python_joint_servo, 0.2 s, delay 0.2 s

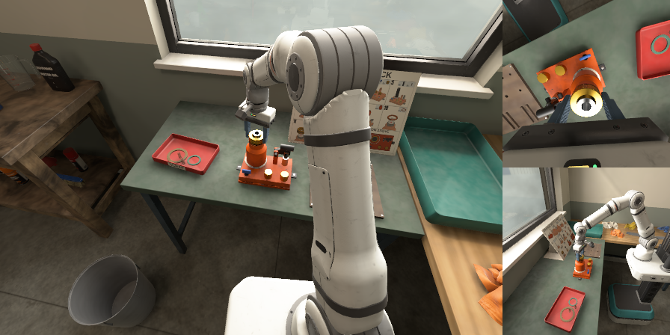R joints -19 31 91 0 58 43, 603 183 160, 0 0 -100, 40 91 0, 57. Torso joints 488. Base. Camera 1 156 684, 65 5 -75, 8 -100 0
arm.servo_j([-0.327, 0.548, 1.583, -0.004, 1.013, 0.746])
arm.gripper.move(0.057)
torso.move(0.488)
base.move(0.000, 0.000, 0.000)

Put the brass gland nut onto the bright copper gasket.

arm.servo_j([-0.327, 0.552, 1.579, -0.005, 1.008, 1.714])
arm.gripper.move(0.044)
